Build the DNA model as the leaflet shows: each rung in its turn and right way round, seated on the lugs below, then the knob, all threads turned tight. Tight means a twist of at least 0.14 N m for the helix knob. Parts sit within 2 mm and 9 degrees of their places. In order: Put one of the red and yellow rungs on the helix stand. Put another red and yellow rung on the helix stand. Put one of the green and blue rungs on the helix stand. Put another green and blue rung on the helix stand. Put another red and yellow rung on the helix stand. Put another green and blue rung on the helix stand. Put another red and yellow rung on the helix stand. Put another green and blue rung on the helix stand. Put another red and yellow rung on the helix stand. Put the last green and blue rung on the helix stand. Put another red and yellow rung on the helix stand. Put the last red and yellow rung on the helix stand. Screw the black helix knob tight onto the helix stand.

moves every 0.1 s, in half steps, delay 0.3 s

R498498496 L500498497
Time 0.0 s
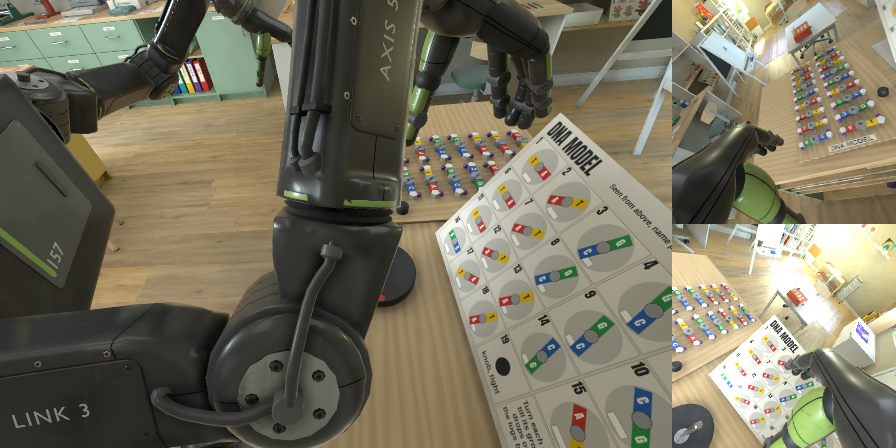C545 R529540326500600500594500534096t515488623i521606624m504606625r487607622l472604602e489548270 L465563431500600500406500467096t515512623i521394624m504394625r487393622l472396602e384559442

hold
Li501500500r500511501l500502501
L497496497i502500500m501500500r500542494l502524507
Li502500500m502500500r502563467l506554496
Lr503549448l507560468
R498498499 Lr502521458l504536455
Ll501510466
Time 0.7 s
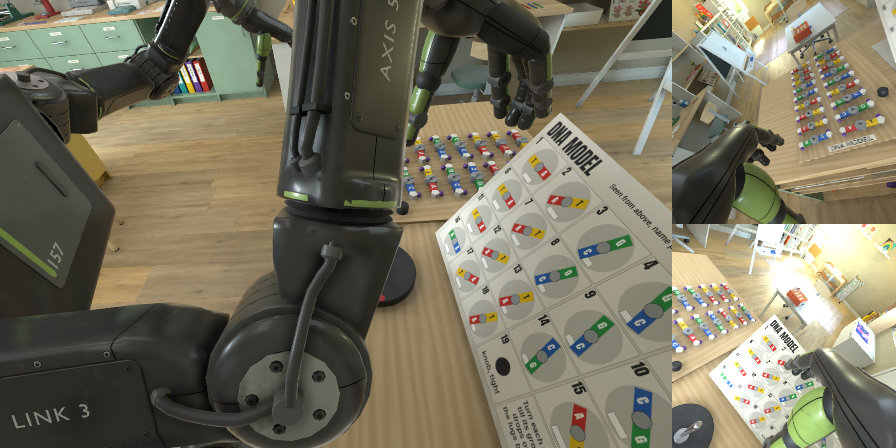C545 R529540326500600500594500534096t515488623i521606624m504606625r487607622l472604602e489548270 L465563431500600500406499467096t515512623i523395624m505394625r487425619l473413608e384559442

Ll500500487
Lr500500498
R498492496 L500492497r500500498l501500498
R498480496e500484500 L500480497r500500498e501484498
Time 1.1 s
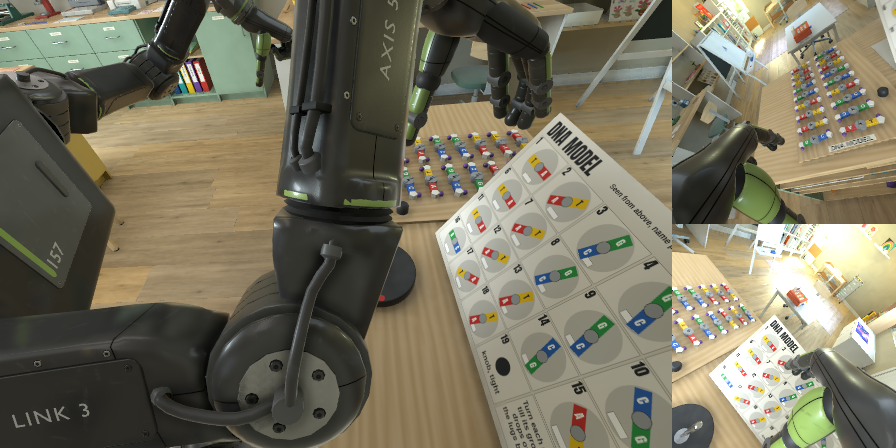C545 R529540326500600500594500534096t515488623i521606624m504606625r487607622l472604602e489548271 L465563431500600500406499467096t515512623i523394624m506394625r490461570l478462563e384559442

R498466496e500466500 L498464496r500500498e500466500
R498452499e500454500 L498450496l500499499e503456500
R498448496e500450503 L498448496r500499499e506456500
R497444497e499450504 L498446499r500499499l500499499e506454500
